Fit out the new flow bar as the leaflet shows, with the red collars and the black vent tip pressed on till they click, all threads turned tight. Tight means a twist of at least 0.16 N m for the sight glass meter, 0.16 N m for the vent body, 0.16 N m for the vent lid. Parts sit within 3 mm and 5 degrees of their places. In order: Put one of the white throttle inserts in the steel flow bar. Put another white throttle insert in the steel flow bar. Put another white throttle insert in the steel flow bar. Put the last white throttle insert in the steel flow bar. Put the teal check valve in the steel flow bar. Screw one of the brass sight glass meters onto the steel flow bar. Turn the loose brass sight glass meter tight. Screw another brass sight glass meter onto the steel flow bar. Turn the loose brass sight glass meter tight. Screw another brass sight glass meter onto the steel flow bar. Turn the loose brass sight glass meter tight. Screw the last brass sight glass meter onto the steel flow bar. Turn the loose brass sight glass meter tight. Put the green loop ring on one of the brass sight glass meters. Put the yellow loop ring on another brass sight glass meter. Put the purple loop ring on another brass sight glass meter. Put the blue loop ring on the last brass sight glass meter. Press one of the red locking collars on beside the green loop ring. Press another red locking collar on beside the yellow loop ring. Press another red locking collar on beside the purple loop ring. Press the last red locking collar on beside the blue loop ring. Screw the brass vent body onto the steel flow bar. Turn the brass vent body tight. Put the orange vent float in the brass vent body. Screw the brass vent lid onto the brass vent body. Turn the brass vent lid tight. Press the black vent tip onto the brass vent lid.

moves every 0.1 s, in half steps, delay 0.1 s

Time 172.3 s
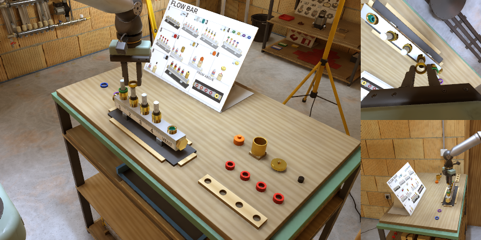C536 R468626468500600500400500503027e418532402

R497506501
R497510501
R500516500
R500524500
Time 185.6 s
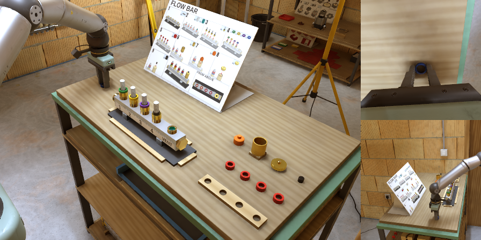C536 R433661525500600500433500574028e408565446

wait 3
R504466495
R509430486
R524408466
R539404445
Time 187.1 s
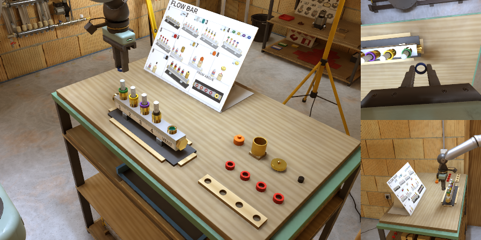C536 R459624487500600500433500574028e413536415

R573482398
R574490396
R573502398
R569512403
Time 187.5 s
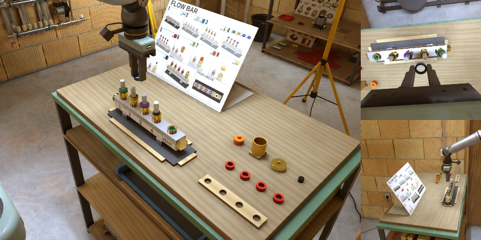C536 R475620465500600500433500574028e416531403

R553526427
R533534456
R512524481
R504508493
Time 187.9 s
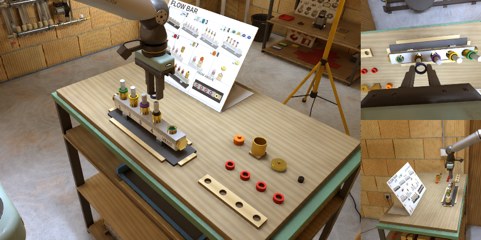C536 R486624449500600500433499574028e420531398

hold
R499500502
hold
hold
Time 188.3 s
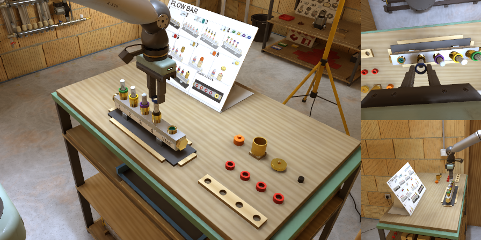C536 R487626448500600500433500574028e420531398

R498502499
R498506499
R497510501
R497516501
R500524500
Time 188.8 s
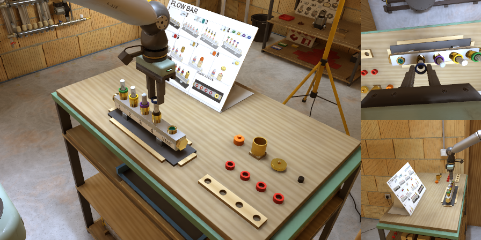C536 R487627448500600500433500574028e420532398

R500530500
R500532500
R500530500
R500524500
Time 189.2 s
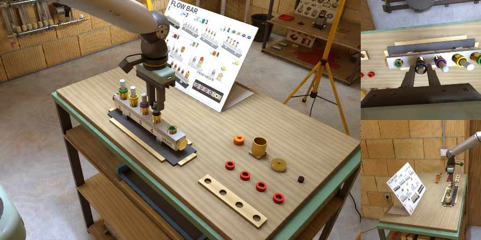C536 R487633448500600500433500574028e422533400

R500518500
hold
hold
hold
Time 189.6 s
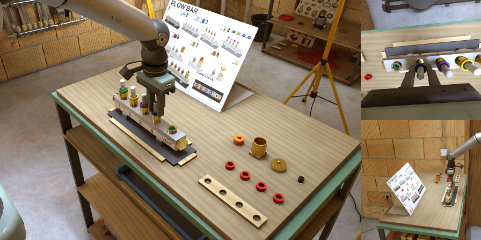C536 R487637448500600500433500574028e423534401

hold
hold
R500500500500500500510
hold
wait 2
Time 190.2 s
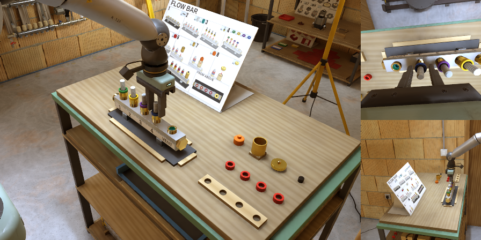C536 R487637448500600500433500574038e423534401

R503490503
R508470507
R515450513
R522438522
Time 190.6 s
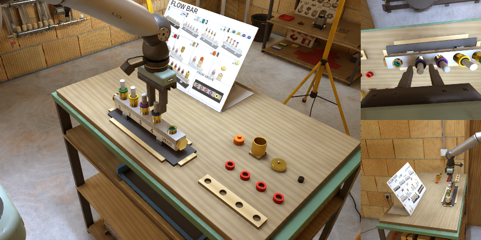C536 R488633449500600500433500574038e423534401

R526444525500500500503
R523464520
R515482513
hold
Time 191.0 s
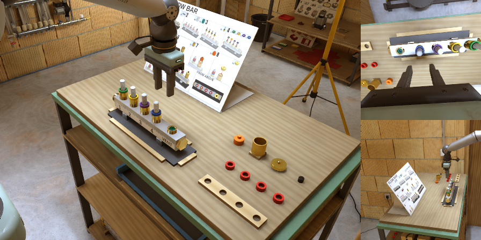C536 R493622453500600500433500574041e424535402

hold
hold
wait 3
B500497500
B500487500
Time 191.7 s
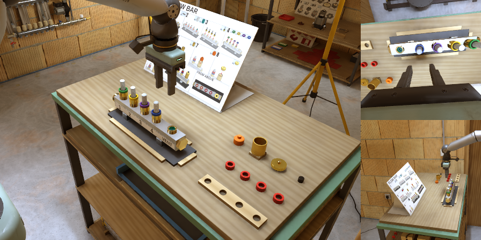C536 R493622454500600500433500574041e424535402

R503500499 B500474500
B500461499
B501451499
B501443500
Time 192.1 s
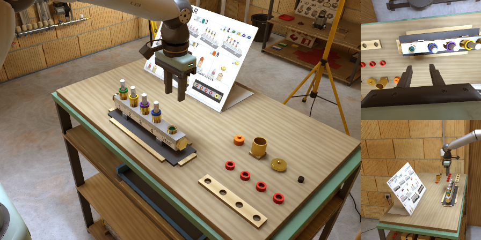C536 R502622444500600500433500574041e431535394

B501440500
B501439499
B501442499
B501448500
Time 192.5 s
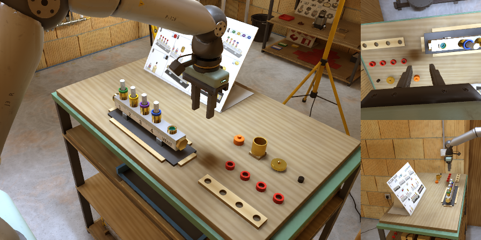C536 R520622424500600500433500574041e449535375

B500457500
B500468500
B501481499
hold
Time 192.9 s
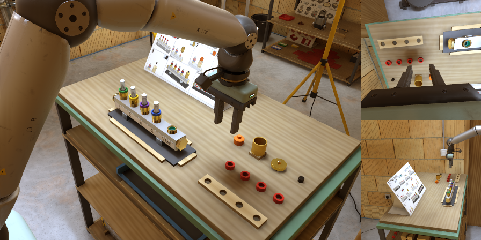C536 R532622411500600500433500574041e462535361

hold
hold
hold
hold
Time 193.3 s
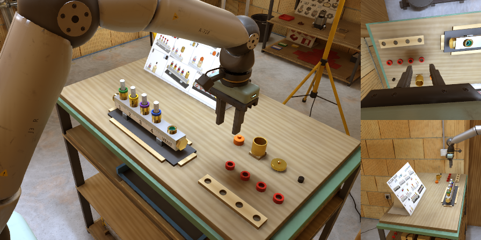C536 R532622411500600500433500574041e463535360

hold
R506526506
R511552512
R517578518
R519592519
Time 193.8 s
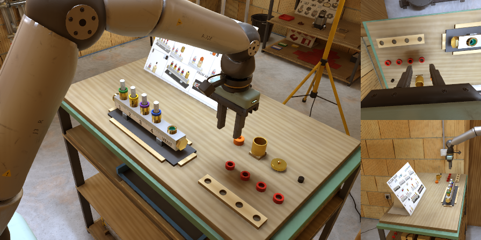C536 R534628412500600500433500574041e466537362

R519598519
R517592518
R513574512
R508552507
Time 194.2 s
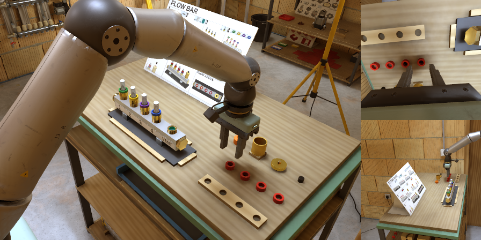C536 R538648416500600500433500574041e474547369

R503526503
hold
hold
hold
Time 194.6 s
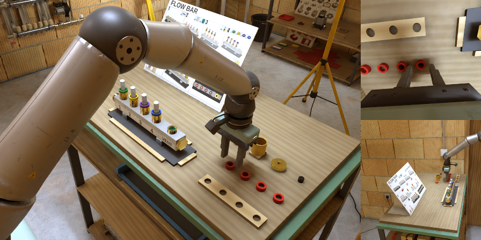C536 R539655417500600500433500574041e477550371

R499512497
R499524497
R498524499
R498516499
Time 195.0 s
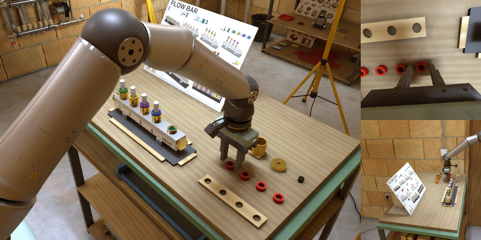C536 R539659417500600500433500574041e477551371

R500508500
hold
hold
R500500500500498500460
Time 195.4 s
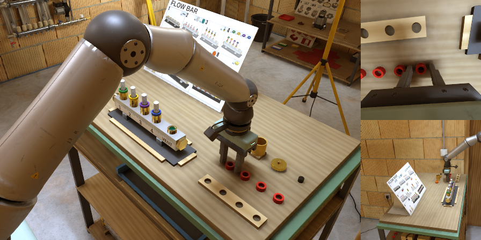C536 R538660417500600500433500574041e478552372

hold
R500500500500500500500
hold
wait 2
R494470505
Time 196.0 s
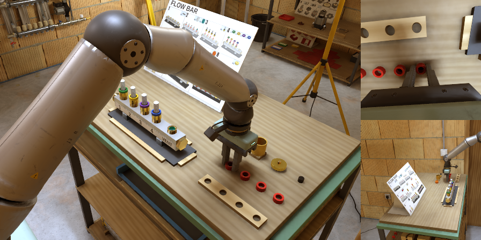C536 R538660417500600500432500574025e478552372

R486440512
R464422526
R445420541
R431426553
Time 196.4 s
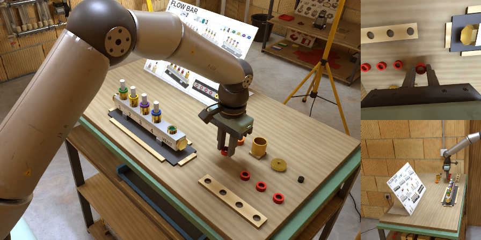C536 R533647421500600500433500574025e473547370

R422436559
R419446562
R415450563
R414456567
